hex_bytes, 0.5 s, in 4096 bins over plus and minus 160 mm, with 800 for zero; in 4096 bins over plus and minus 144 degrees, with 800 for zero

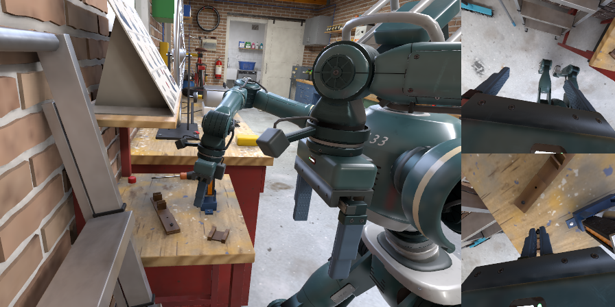R -59 365 685, -18 98 -5, 14 8 99, 8. L 128 217 329, 0 100 0, -13 0 99, 110. Base. Camera 444, 2 32 95, 100 -6 0

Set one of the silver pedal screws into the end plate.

7EE9CD45C7EB7B66D8FFF800800800800800800000800800800
